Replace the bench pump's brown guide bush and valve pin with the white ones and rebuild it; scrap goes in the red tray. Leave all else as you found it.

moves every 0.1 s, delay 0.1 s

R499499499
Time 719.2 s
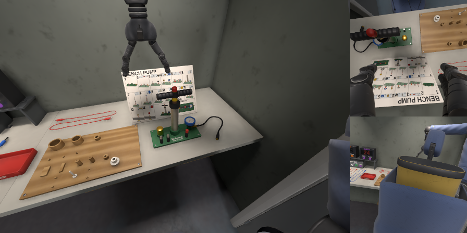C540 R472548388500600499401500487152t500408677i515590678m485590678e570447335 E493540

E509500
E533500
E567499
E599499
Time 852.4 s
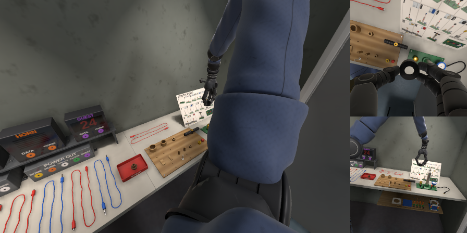C533 R567599462500600500557500582040t500468676i515531678m485530678e559445363 E443533

R544482522500486500500
R546493523
R543507522
R537519518e507528529
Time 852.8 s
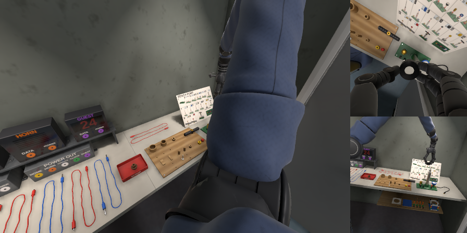C533 R586596472500600499546501589040t500468676i515531678m485530678e563451369 E443533

R522533510e494528533
R506542502e494527530
R499538498e500524523
R500526497e500520518
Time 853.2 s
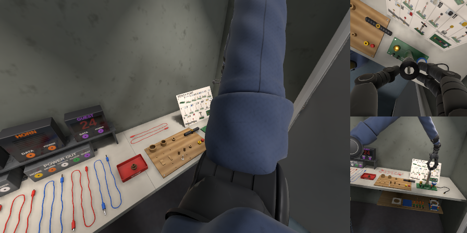C533 R592612475500600499547501589040t500468676i515531678m485530678e561460379 E443533

R500512497e499513513
Re501509508
hold
hold
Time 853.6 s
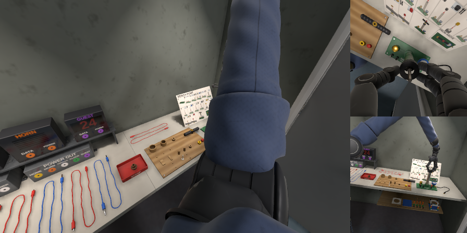C533 R592616475500600500547500588040t500468676i515531678m485530678e560462381 E443533

R501501500
R501504500
R500504499
R500502498
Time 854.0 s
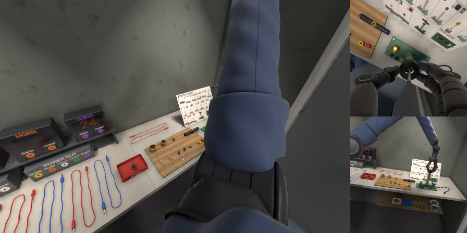C533 R592617475500600500547500588039t500469676i515531678m485530678e560463381 E443533

R499501498
R498502499
R498502498
R499502496
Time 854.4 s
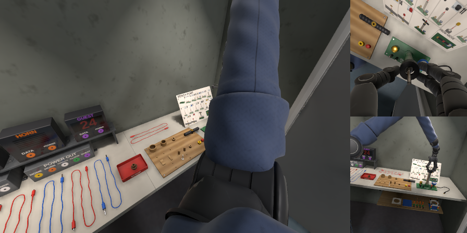C533 R592617476500600500547500588039t500469676i515531678m485530678e560463382 E443533

R500502496
R501502496
R502502497
R503502498
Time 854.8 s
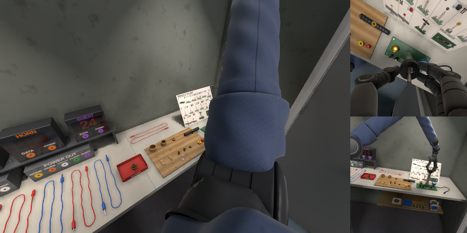C533 R592618475500600500547500588039t500469676i515531678m485531678e560463382 E443533

R502503499e499510509
R501503500e495510510
R500503501e493510511
R499503501e493509510
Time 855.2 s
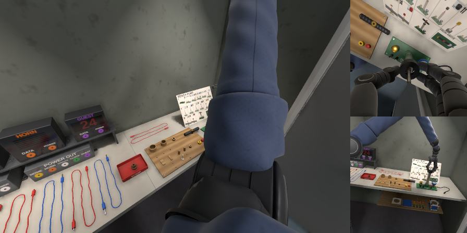C533 R592618476500600500547500588039t500469676i515531678m485531678e558464383 E443533

R498503499e496508508
R498503498t500513497m500488497
R499504497
R499504496
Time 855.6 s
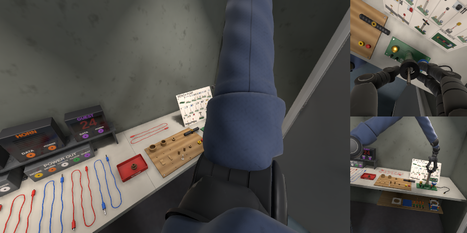C533 R592618476500600500546500589039t500469676i515531678m485531678e556464384 E443533

R500504495
R501504495
R502504497
R503503498
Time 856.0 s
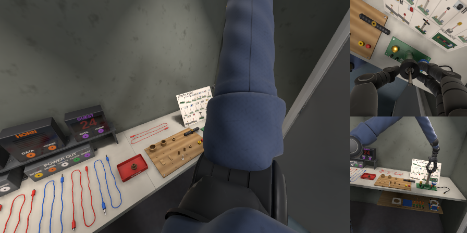C533 R592618475500600500547500589039t500468676i515531677m485530678e557463383 E443533

R503503499
R501503500
R500503500
R499503500
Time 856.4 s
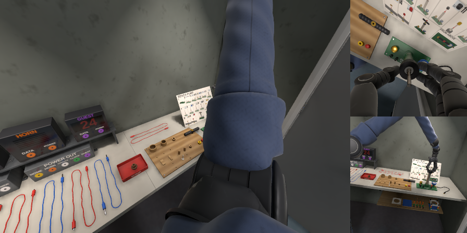C533 R592619476500600500547500589039t500468676i515531677m485530678e557464384 E443533

R500504499
R500504497
hold
hold
